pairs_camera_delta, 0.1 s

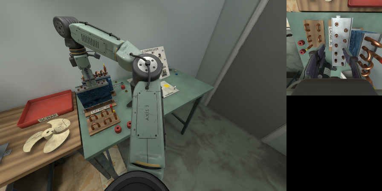R -290 -76 529, 1 78 63, -53 -53 66, 56. Base. Head -9 39. Camera 483, 0 -78 -63

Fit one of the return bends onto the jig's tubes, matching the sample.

position x=+27 y=+21 z=-30 rotation rx=+0.3 ry=+0.0 rz=+0.0 grip=-31
